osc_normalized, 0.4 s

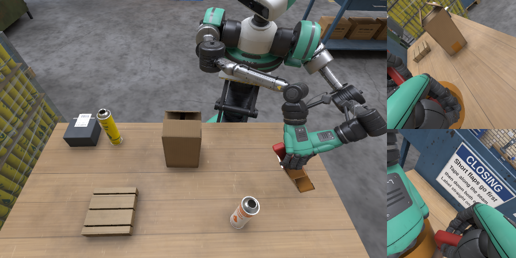R 610 182 239, -1 0 -100, 89 46 -1, 16, tips 17 33 124, 20 65 125, 4 62 125, -12 60 121, -28 61 109. L 529 250 183, 0 0 -100, -22 97 0, 0, tips 15 -42 124, 24 -50 125, 7 -50 125, -10 -41 60, -21 -40 55. Base. Camera 1002 -56 784, -60 -14 -78, -27 96 3

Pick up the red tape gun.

[0.000, 0.001, 0.034, 0.000, 0.000, 0.000, 0.98, -0.008, -0.001, -0.003, 0.000, 0.000, 0.000, 0.000, 0.000, 0.000, 0.000, 0.000, 0.000, 0.000, 0.000, 0.000, 0.000, 0.000, 0.000, 0.000, 0.000, 0.000, 1.00, 0.000, 0.000, 0.000, 0.000, 0.000, 0.000, 0.000, 0.000, 0.000, 0.000, 0.000, 0.000, 0.000, 0.000, 0.000, 0.000, 0.000, 0.000]
